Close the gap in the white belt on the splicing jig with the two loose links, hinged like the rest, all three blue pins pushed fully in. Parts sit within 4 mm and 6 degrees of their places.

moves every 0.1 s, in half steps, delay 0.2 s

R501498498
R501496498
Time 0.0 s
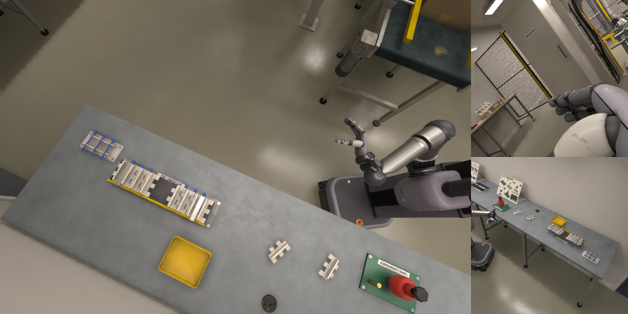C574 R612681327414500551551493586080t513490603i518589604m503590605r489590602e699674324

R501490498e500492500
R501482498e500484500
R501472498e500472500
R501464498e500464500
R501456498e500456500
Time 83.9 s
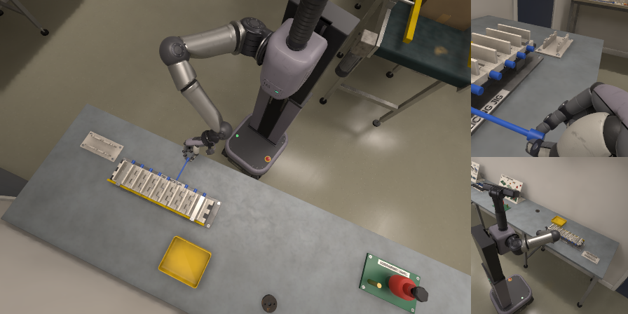C574 R464714307471575440410500544002t513529604i514549605m506538552r491536547e462638369

hold
hold
R500500500
R498502498500498500500
R495502497
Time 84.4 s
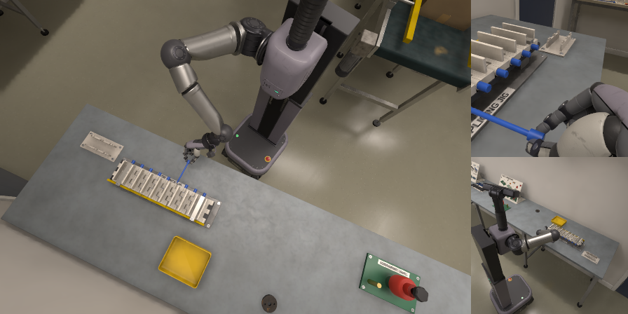C574 R464715305471575440410500544002t513529604i514549605m506538552r491536547e463639368

R497502494
R497500492
R499500492
R497498490
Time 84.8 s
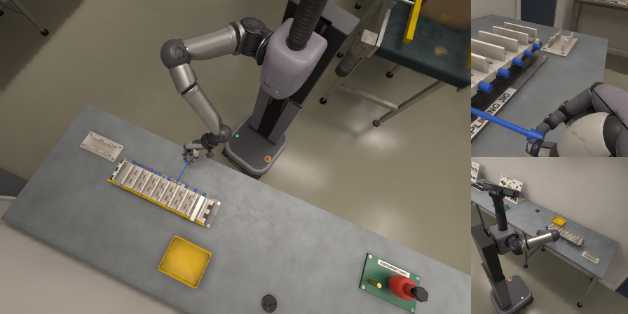C574 R463715305472575440410500543002t513529604i514549605m506538552r491536547e463639368

R499498490
R499498492
hold
hold
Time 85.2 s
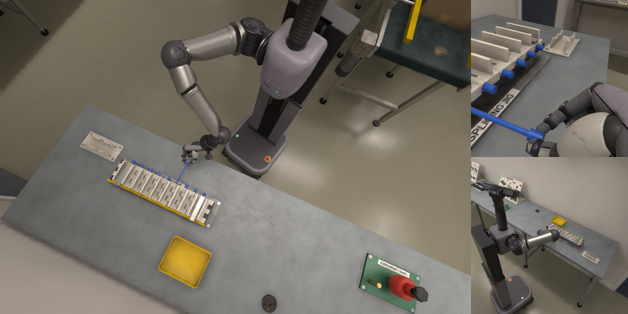C574 R463715303472575440410500543002t513529604i514549605m506538552r491536547e463639368

hold
R496498488
R491498477
R487498465
R487498461
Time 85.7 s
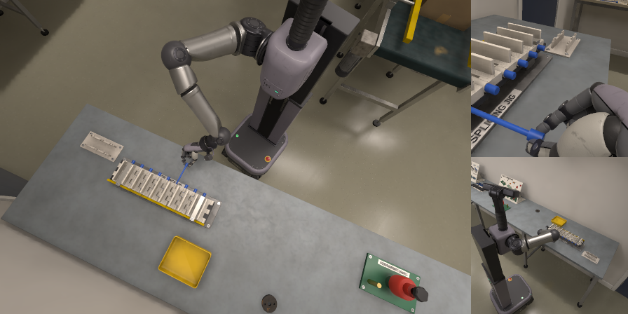C574 R462715302472575440410500543002t513529604i514549605m506538552r491536547e463639367

R484498458
R482498456
R482498454
R482498454
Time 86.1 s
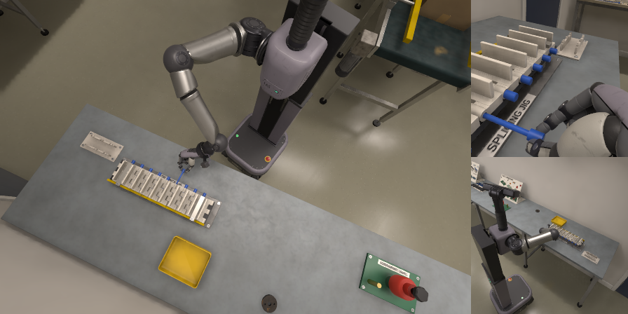C574 R459715295472575440410500543002t513529604i514549605m506538552r491536547e465640364

R482498458
R485498464
R488498471
R493498479
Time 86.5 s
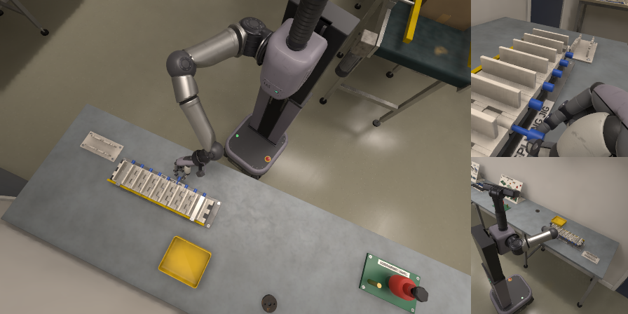C574 R455715287472575440410500543002t513529604i514549605m506538552r491536547e468642360

R496498486
hold
hold
hold
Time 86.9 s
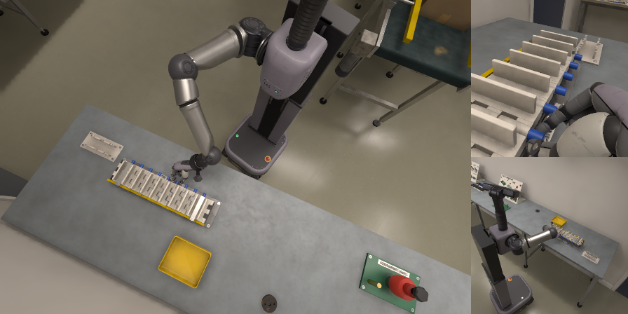C574 R454715284472575440410500543002t513529604i514549605m506538552r491536547e469643359

Rt501505499i500494498
Rt501500500i500499500
Rt500499500i500502500
Rt500497500i500503500
Rt500496500i500504500
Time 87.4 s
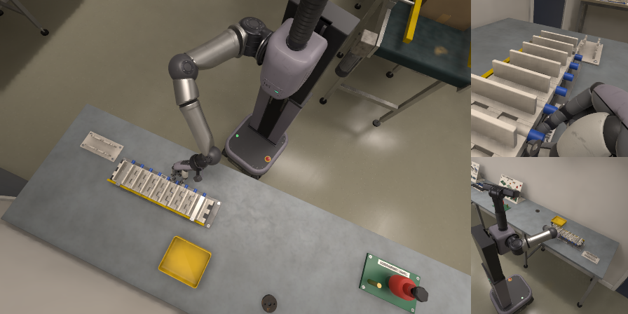C574 R454715284472575440410500543003t513528604i513549606m506538552r491536547e468643359

Rt500494500i500506500m500500502r500499502
Rm500497504r500499504
Ri499503500m500499504r500499505
Rt500499500m500500505r501499505
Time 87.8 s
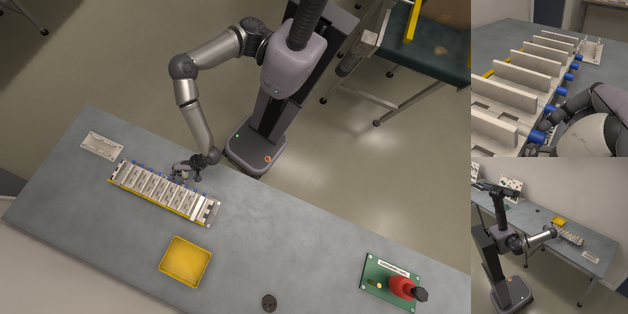C574 R454715284472575440410500543010t513523604i513554606m506538553r491536547e469643359

Rm500500505r501499504
Rm500500502r501499504
Rm499500502
Rm499500502
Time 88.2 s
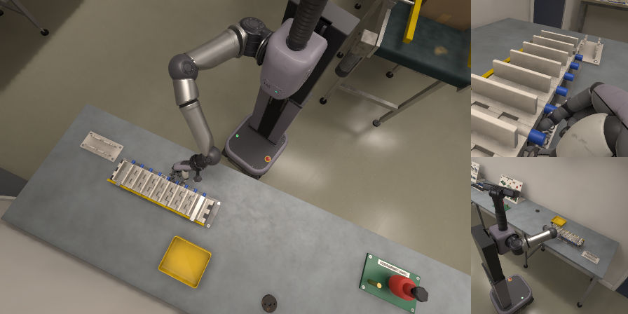C574 R454715284472575440410500543012t513521604i512556606m506537559r492534553e469643359

hold
Rm500500502
Rm500500502
R505494507
R511486519
R517476534t500492500i500508500
R522466545502498500500t500484500i500517500
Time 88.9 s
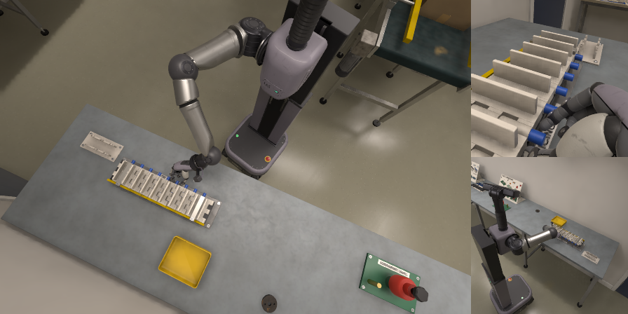C574 R454715284472575440410500543012t513521604i512556606m505536562r492534555e468642360

R528454555t500478500i500523500
R530442560506498499500e480458547
R531438562506500497500
R530440558508500497500t500496500
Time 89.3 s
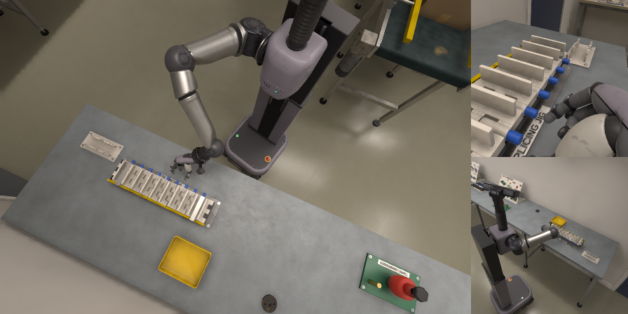C574 R457710291472575440409500542033t513508605i512571606m505536563r492534555e466638364

R527448547506498497500
R521460535506498497500
R513474522
R508486511
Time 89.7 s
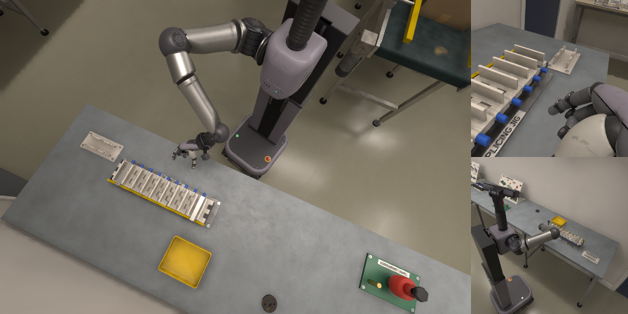C574 R462700301474578443409500542047t513498605i512580606m505536563r492534555e463631372

hold
hold
hold
hold
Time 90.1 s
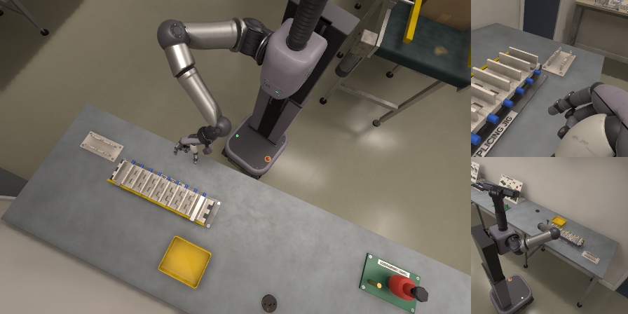C574 R464697304475579444409500541047t513498605i512581606m505536563r492534555e463628375

hold
hold
hold
hold
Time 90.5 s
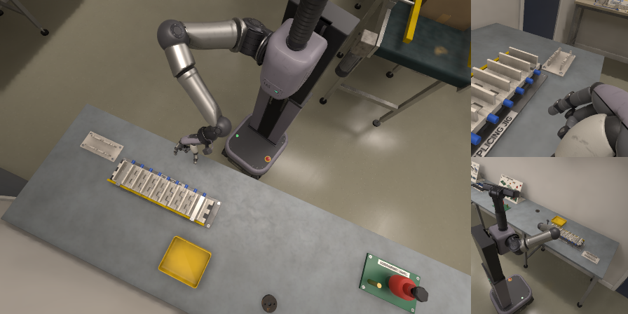C574 R464697304475579444409500541047t513498605i512581606m505536563r492534555e463628375

hold
hold
hold
hold
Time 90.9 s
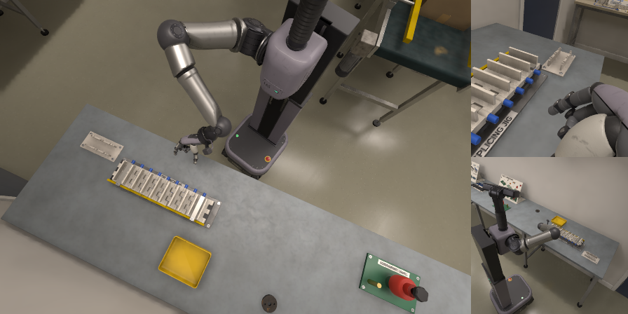C574 R464697304475579444409500541047t513498605i512581606m505536563r492534555e463628375

done
